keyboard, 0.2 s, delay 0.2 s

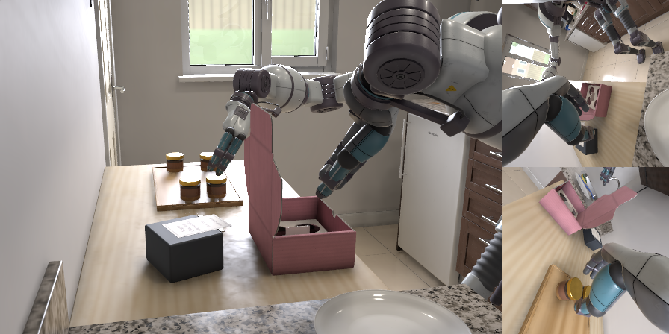R -82 345 1306, -47 88 -7, -1 -8 -100, 64, tips 21 16 153, 30 100 155, 5 100 154. L 120 219 735, -49 85 20, -38 0 -92, 36, tips 22 -30 153, 30 -86 154, 6 -87 154. Base. Camera 445, 0 26 97, 100 0 0

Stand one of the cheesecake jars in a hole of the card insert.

R> f10
